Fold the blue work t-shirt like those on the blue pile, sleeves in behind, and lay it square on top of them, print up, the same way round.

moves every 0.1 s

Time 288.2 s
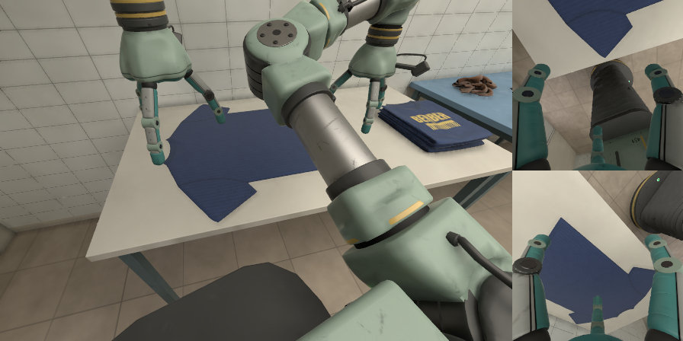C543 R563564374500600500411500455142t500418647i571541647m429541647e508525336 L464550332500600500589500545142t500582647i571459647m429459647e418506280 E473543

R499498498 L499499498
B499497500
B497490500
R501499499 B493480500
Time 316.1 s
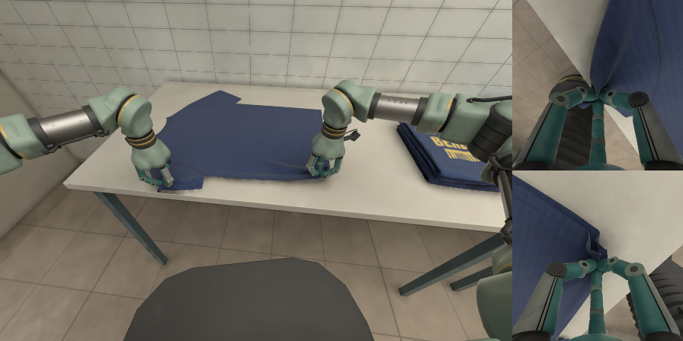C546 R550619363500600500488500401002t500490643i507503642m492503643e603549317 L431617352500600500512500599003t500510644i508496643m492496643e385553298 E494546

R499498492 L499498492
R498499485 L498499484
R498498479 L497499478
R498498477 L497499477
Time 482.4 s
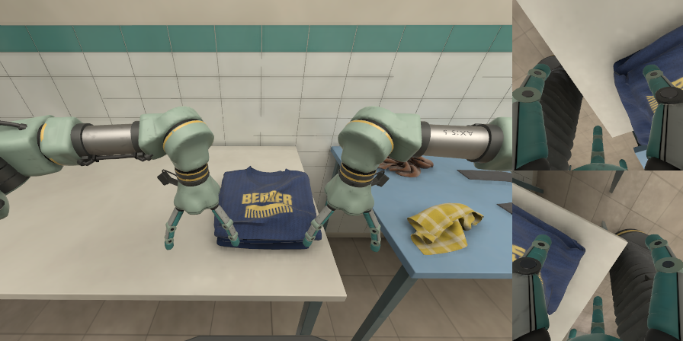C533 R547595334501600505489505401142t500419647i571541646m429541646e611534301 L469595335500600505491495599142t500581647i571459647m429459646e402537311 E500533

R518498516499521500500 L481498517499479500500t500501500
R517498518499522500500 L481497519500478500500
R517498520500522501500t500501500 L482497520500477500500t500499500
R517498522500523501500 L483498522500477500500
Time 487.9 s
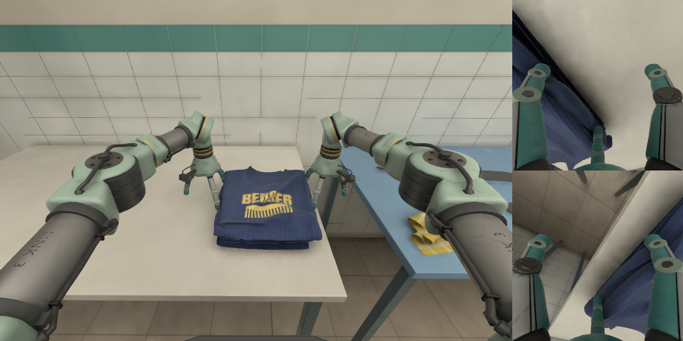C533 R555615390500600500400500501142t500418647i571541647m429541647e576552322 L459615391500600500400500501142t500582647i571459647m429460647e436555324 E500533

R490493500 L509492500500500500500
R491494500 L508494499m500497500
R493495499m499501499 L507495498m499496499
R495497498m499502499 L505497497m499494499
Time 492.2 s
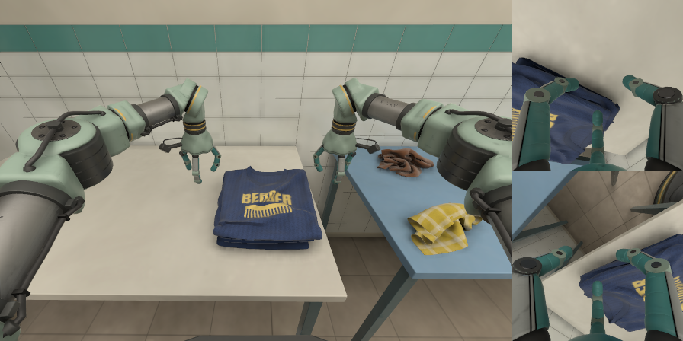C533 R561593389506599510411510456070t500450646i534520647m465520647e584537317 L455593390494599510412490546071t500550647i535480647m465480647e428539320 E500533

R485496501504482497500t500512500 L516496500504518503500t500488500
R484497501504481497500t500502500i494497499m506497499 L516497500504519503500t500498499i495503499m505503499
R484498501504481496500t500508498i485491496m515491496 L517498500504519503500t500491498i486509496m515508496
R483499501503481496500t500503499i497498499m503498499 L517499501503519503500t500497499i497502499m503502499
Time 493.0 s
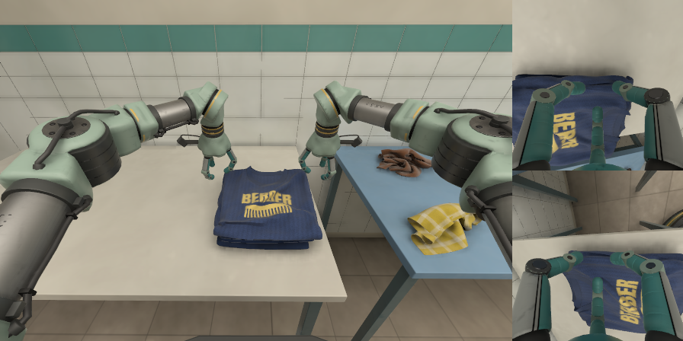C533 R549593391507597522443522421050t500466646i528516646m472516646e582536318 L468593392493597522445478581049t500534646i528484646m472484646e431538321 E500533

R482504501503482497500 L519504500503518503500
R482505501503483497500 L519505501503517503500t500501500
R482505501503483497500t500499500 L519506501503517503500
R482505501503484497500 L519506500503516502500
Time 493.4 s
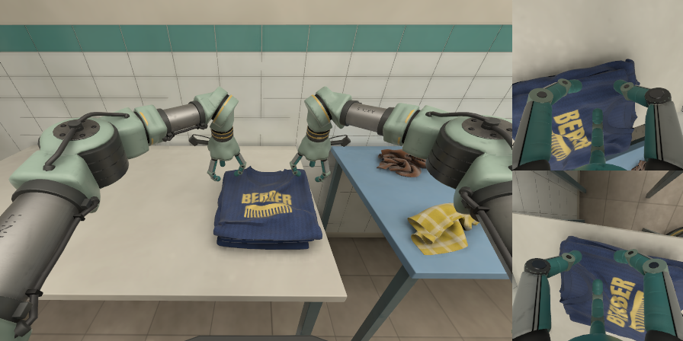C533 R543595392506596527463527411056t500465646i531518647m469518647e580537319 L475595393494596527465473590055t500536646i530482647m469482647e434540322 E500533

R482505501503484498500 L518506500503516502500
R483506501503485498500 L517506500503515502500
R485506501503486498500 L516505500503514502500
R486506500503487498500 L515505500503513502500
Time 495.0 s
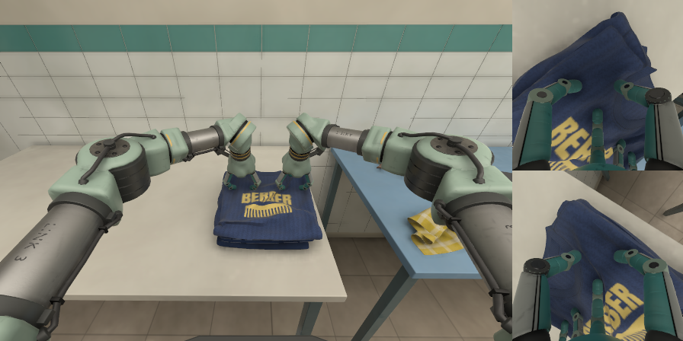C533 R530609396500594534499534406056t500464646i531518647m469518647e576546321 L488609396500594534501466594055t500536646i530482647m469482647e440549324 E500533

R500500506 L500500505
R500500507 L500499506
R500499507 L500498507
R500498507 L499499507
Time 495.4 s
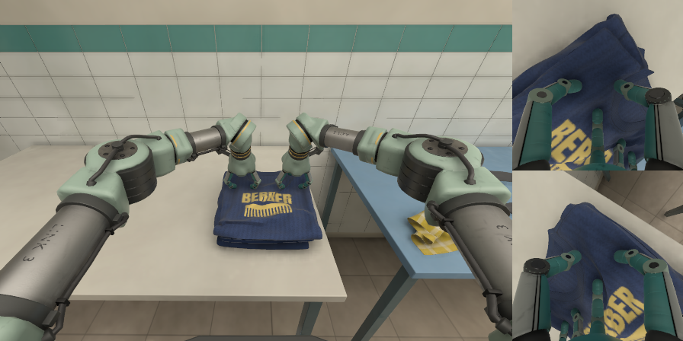C533 R531609399500594534499534406056t500464646i531518647m469518647e574547322 L488609399500594534501466594055t500536646i531482647m469482647e443550324 E500533

R500498506i500499500 L499499506
R500499505 L500499504
R499499502 L500498502
Lm499500500
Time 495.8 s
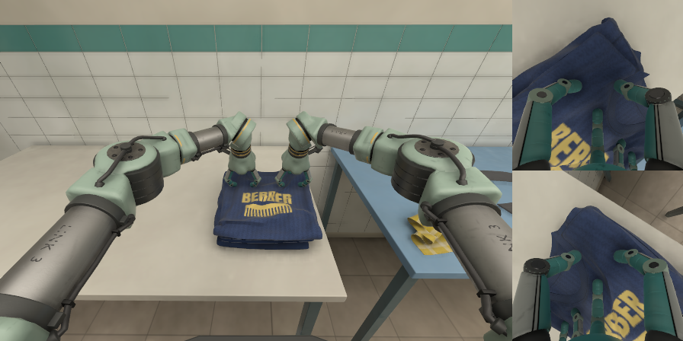C533 R531609401500594534499534406056t500464646i531518647m469518647e571548323 L488609401500594534501466594055t500536646i531482647m469482647e446550324 E500533

hold
R500498499 L499499498
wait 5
R500499499 L499499499
hold
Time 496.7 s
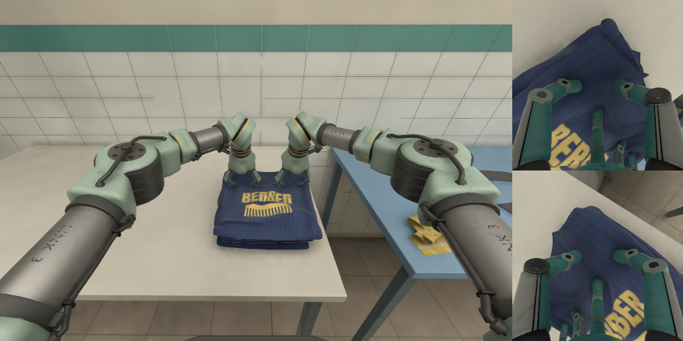C533 R531609401500594534499534406056t500464646i531518647m469518647e571548323 L488609402500594534501466594056t500536646i531482647m469482647e446550324 E500533

hold
Lm501500500
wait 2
R500499501 L499499501501500500500i501499500
R500500503501500500500 L499500503
R500500505 L500501505502500500500
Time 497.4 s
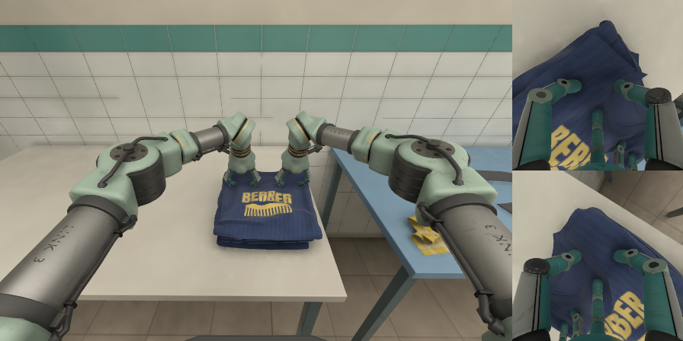C533 R531609402500594535499535406056t500464646i531518647m469518647e571548323 L488609403500594535501465594056t500536646i531482647m469482647e447551324 E500533

R500500505502500500500 L500501505i501500500
R500499506 L500500505502500500500m500501500
R499499505502500500500 L499499505
R499497505 L499497504502500500500i500501500
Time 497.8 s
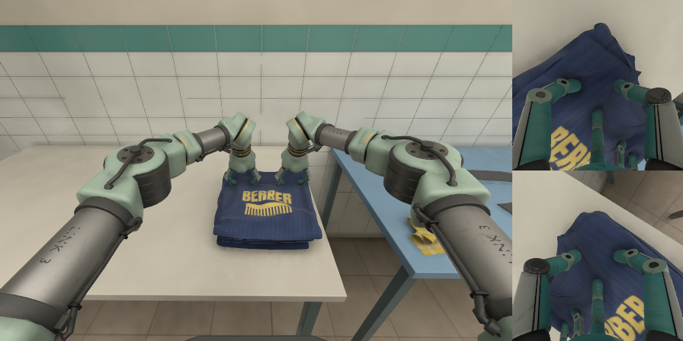C533 R531609405500593536499536407056t500464646i531518647m469518647e569549323 L488609405500593536501464593056t500536646i532481647m469482647e449552324 E500533

R499495503502500500500 L499495503m499501500
R500490501 L499490501
R500487499 L500487500
R500489498 L500488498
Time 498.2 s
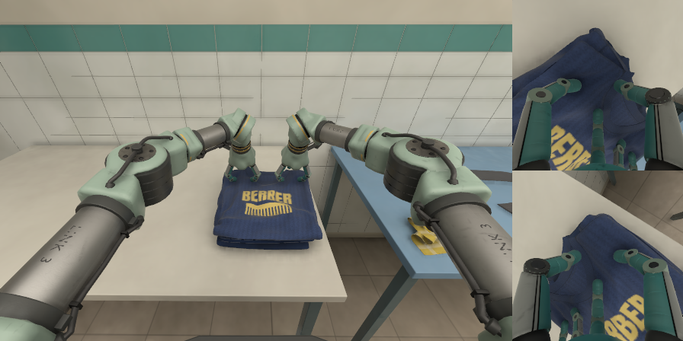C534 R531607406500593538499538407056t500464646i531518647m469518647e568548323 L488607406500593537501463593056t500536646i532482647m469483647e450551324 E500533

R500493498 Lm500499500
hold
hold
hold
R500494497499500500500t500496500i504503500m496502500 L498495496t500505500i503498500m496498500
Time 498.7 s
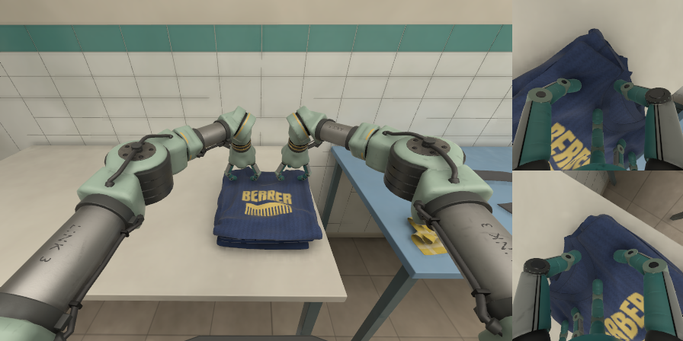C533 R531606406500593538499538407056t500464646i531518647m469518647e568547323 L488606406500593537501463593056t500536646i532482647m469482647e451550324 E500533

R501490496t500487500i511507500m489506500 L497490495499500499500t500513500i511493500m489494500
R503485493498500500500t500480500i518511500m482510500 L495485493498500499500t500520500i518489500m482490500
R504483491497500500500t500478500i519511500m481511500 L494482491497500500500t500521500i519489500m481489500
R506481489497500500500 L492481488497500500500
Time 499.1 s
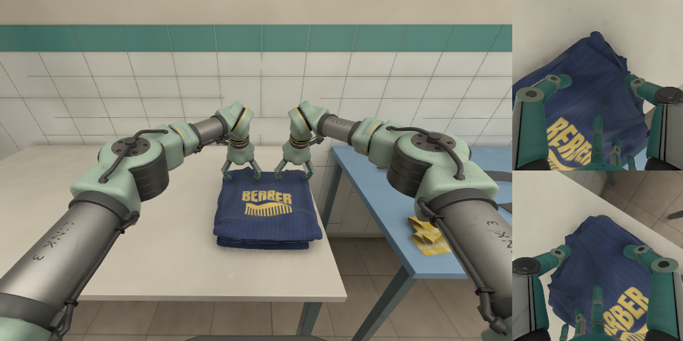C533 R532602404500594535499535406094t500444647i547528647m453527647e569544323 L487602405500594535501465594094t500556647i548472647m453473647e449547324 E500533

R507480487496500500500 L490481486497500500500t500507500
R508480484496500500500 L487480484496500500500
R508480481496500500500 L487480481496500500500
R510480478496500500500 L485479479495500500500m499499500
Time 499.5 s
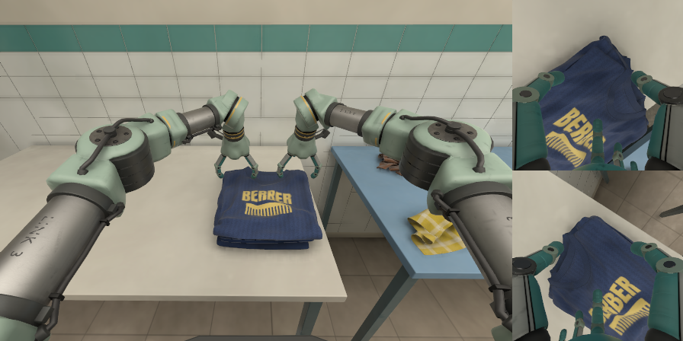C533 R534595399500595531499531405109t500437646i554531647m446531647e573539321 L483595400500595531501469595108t500563647i554469647m446469647e443542323 E500533

R511480476495500500500 L485480476495500500500
R513480474495500500500i501500500 L483480474495500500500
R513481472495500500500 L481481472495500500500
R514483470494500500500 L479482471494500500500
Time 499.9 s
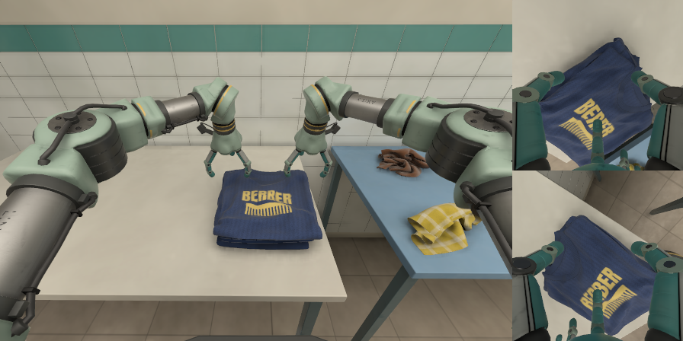C533 R539589391500597526499526403109t500437646i554531647m446531647e580534318 L478589391500597526501474597109t500563647i554469647m446469647e433535320 E500533

R515483468494500500500 L478484469494500500500
R516485467494500500500 L478486467494500500500
R517486465495500500500 L477487465494500500500
R517488464494500500500 L477488464494500500500e471495490
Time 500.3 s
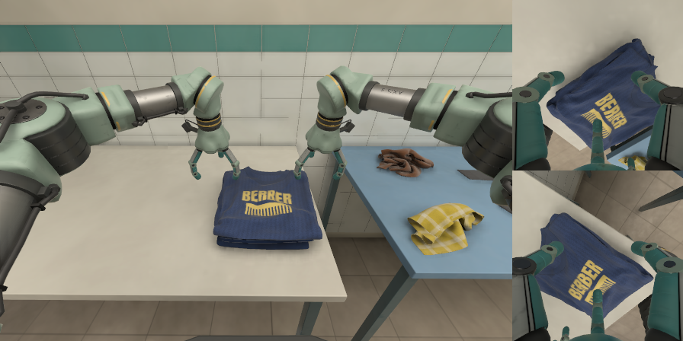C533 R544584380500598519499519402109t500437646i554531647m446531647e589529313 L470584380500598519501481598109t500563647i554469647m446469647e422531317 E500533

R517490463494500500500 L476489464494500500500
R517491463494500500500 L477491464495500500500
R517493462494500500500 L476492463495500500500
R517493463495500500500 L477494463495500500500
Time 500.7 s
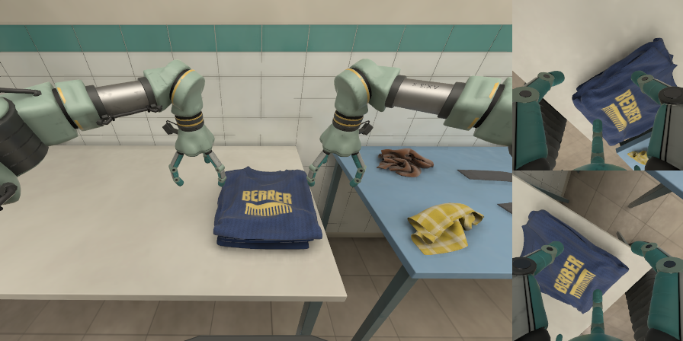C533 R551580367500599513499513401109t500437646i554531647m446531647e599526306 L462580368500599513501487599109t500563647i554469647m446469647e410528311 E500533

R517495463495500500500 L477495463494500501500
R516495464495500500500 L478496464494500501500
R516497465495500500500 L478496466495500500500
R515497466495500500500 L479497467495500500500
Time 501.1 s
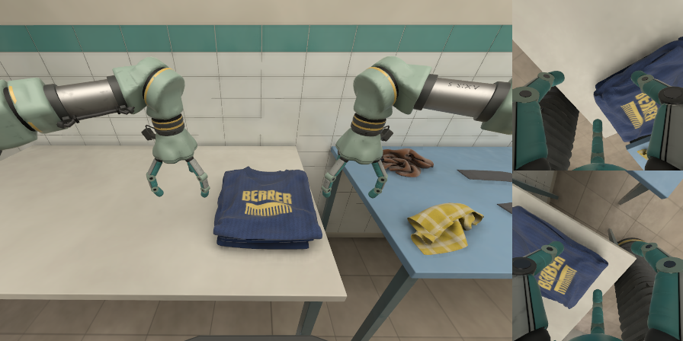C533 R557579354500600507499507400109t500437646i554531647m446531647e607525300 L454579355500600507501493600109t500563647i554469647m446469647e400527306 E500533

R514498468496500500500 L480498469496500500500
R512498471496500500500 L483498471496500500500
R512498473497500500500 L484499474496500500500
R510499477497500500500 L486498477
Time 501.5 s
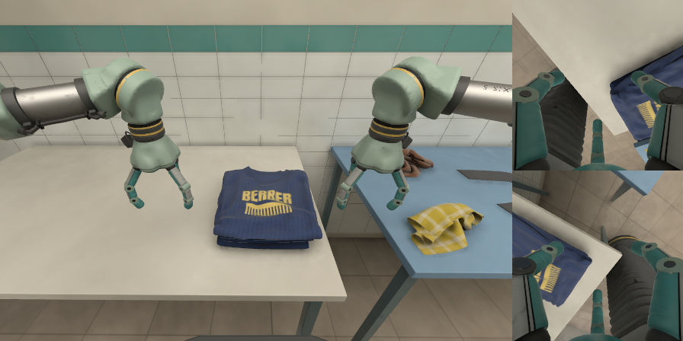C533 R562579344500600503499503400109t500437646i554531647m446531647e614525294 L447579345500600503501497600109t500563647i554469647m446469647e392527300 E500533

R509499480497500500500 L488499480497500500500
R505499487 L493499487
L496499493
hold
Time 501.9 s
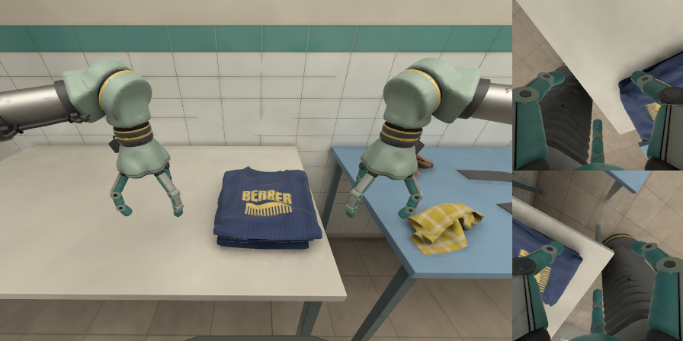C533 R564579339500600500499500400109t500437646i554531647m446531647e617525292 L444579340500600500501500600109t500563647i554469647m446469647e388527297 E500533

hold
R500499499
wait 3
L501499500
hold
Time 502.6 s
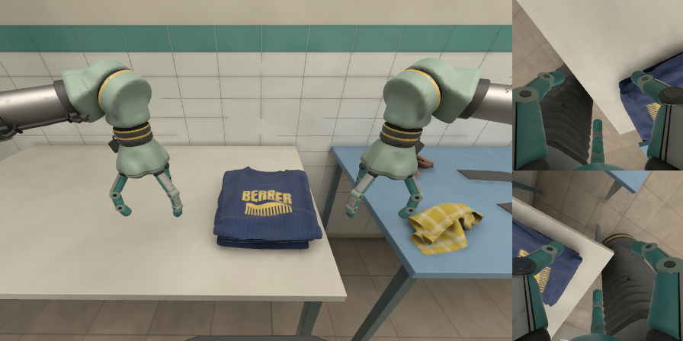C533 R564579338500600500499500400109t500437646i554531647m446531647e617525292 L444579340500600500501500600109t500563647i554469647m446469647e388527297 E500533

hold
hold
hold
hold
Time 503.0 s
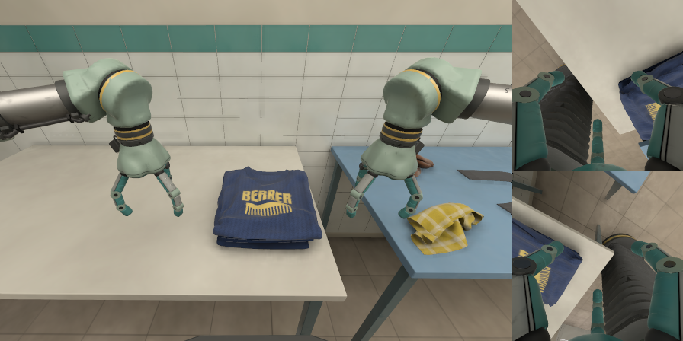C533 R564579338500600500499500400109t500437646i554531647m446531647e617525291 L444579340500600500501500600109t500563647i554469647m446469647e388527297 E500533

hold
hold
hold
hold
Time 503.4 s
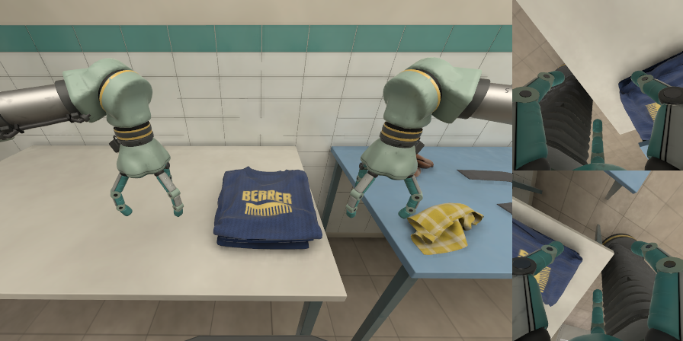C533 R564579338500600500499500400109t500437646i554531647m446531647e617525292 L444579340500600500501500600109t500563647i554469647m446469647e388527297 E500533

done
